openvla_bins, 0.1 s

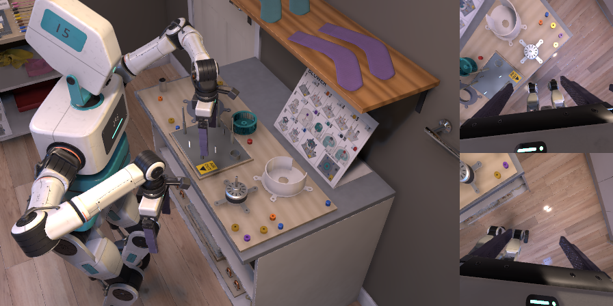R -198 217 1361, 0 72 69, -15 68 -71, 128. L -69 -50 1546, 0 72 69, -15 68 -72, 128. Base. Camera 2142, 0 -72 -69

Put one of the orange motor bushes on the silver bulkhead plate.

128 128 128 128 128 128 255 128 128 128 128 128 128 255 130 128 130
